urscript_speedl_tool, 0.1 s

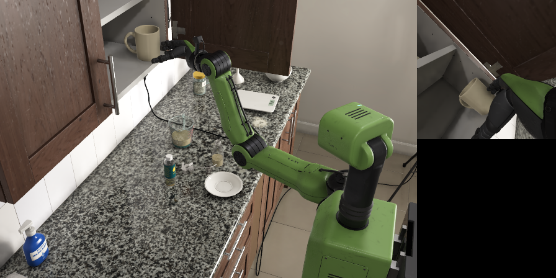R -147 620 1352, -96 21 17, 18 0 98, 96, tips 15 -12 123, 21 106 124, 4 106 125, -13 107 122. Camera 1202, 0 57 82, 100 -1 0

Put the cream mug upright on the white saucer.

speedl(in_tool([0.010, 0.039, 0.040, 0.00, 0.00, 0.00]), a=5)
rq_move(0)
set_thumb([0.000, 0.000, 0.000])
set_index([0.000, 0.000, 0.000])
set_middle([0.000, 0.000, 0.000])
set_ring([0.000, 0.000, 0.000])
